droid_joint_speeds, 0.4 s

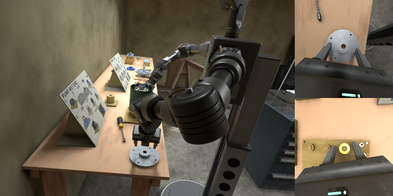R joints 76 55 -111 101 -28 -19 -85, 552 -327 23, 43 25 -87, 50 -87 0, 50. L joints 60 80 -92 129 -45 -7 -129, 326 336 68, 10 -44 -89, -98 -21 0, 74. Torso joints 847. Base. Camera 179 981 575, 23 -89 -39, -95 -29 10

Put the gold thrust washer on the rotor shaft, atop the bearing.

[-0.01, 0.00, 0.02, 0.00, -0.01, 0.00, -0.01, 0.73, 0.00, 0.00, 0.00, 0.00, 0.00, 0.00, 0.00, 0.33, 0.000, 0.000, 0.000, 0.000]
